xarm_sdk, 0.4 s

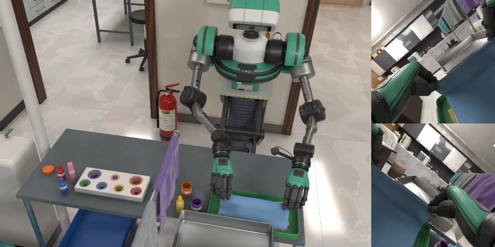R 773 -16 123, 54 9 -84, 82 14 55, 0, tips 15 43 126, 22 52 126, 4 52 127, -13 47 122, -28 49 109. L 774 199 119, 54 -9 -84, -82 15 -55, 0, tips 16 -42 125, 23 -53 127, 5 -48 125, -13 -47 122, -28 -49 109. Base. Camera 1706 11 1115, -79 -15 -59, -19 98 1
right.set_servo_cartesian([773.2, -16.0, 123.0, 146.7, 0.1, 99.5])
right.set_gripper_position(0)
right.move_thumb(14.7, 42.7, 125.6)
right.move_index(22.3, 51.8, 126.2)
right.move_middle(4.2, 51.8, 126.8)
right.move_ring(-12.6, 46.8, 121.8)
right.move_little(-27.8, 48.7, 109.1)
left.set_servo_cartesian([774.1, 198.9, 119.1, -146.9, 0.4, -100.0])
left.set_gripper_position(0)
left.move_thumb(16.4, -42.3, 124.8)
left.move_index(23.1, -53.5, 126.6)
left.move_middle(4.9, -47.6, 125.1)
left.move_ring(-12.7, -47.2, 122.0)
left.move_little(-27.6, -49.3, 109.2)
base.move(0.0, 0.0, 0.0)

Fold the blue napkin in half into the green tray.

right.set_servo_cartesian([750.2, -16.0, 112.3, 148.4, 0.0, 99.5])
right.move_thumb(17.3, 64.8, 117.7)
right.move_index(20.2, 38.8, 121.1)
right.move_middle(4.4, 44.9, 122.6)
right.move_ring(-12.6, 46.7, 121.8)
right.move_little(-27.7, 48.6, 109.1)
left.set_servo_cartesian([751.9, 199.2, 107.6, -148.6, 0.3, -99.9])
left.move_thumb(17.1, -62.0, 117.2)
left.move_index(19.3, -38.7, 120.6)
left.move_middle(5.0, -43.2, 122.7)
left.move_ring(-12.7, -47.6, 122.0)
left.move_little(-27.9, -49.8, 109.1)
base.move(0.0, 0.1, 0.0)
